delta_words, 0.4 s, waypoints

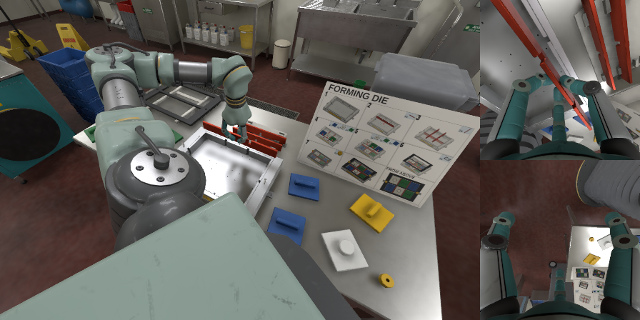R 456 255 -188, 0 100 0, -53 0 85, 142, tips 0 -82 147, 71 41 147, -71 41 147. L -9 483 518, 3 100 7, 49 -7 87, 12, tips 0 8 147, 13 -11 147, -13 -11 147. Base. Head 58 50. Camera 591, 0 76 64, 100 0 0

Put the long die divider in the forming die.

R right 0 tipaway 0 L left 55 down 13 near 73 tipaway 1 tipright 1 close 12t500484491i495513495m504512495
